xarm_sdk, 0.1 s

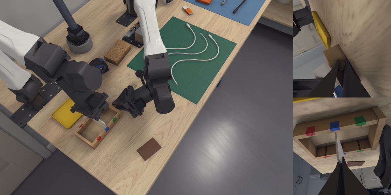R 319 -243 73, 49 0 -87, -1 100 -1, 2. L 316 -149 20, -54 -72 -44, 63 0 -77, 14. Camera 640 -403 717, -31 41 -86, 82 57 -2
right.set_servo_cartesian([318.6, -243.3, 73.0, -179.6, 29.1, -179.0])
right.set_gripper_position(23)
left.set_servo_cartesian([316.0, -149.4, 20.4, -119.6, 27.2, 128.5])
left.set_gripper_position(153)

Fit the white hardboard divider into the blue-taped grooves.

right.set_servo_cartesian([318.0, -243.3, 72.5, -179.6, 30.0, -179.0])
right.set_gripper_position(0)
left.set_servo_cartesian([315.9, -149.4, 20.4, -119.5, 27.2, 128.5])
left.set_gripper_position(40)
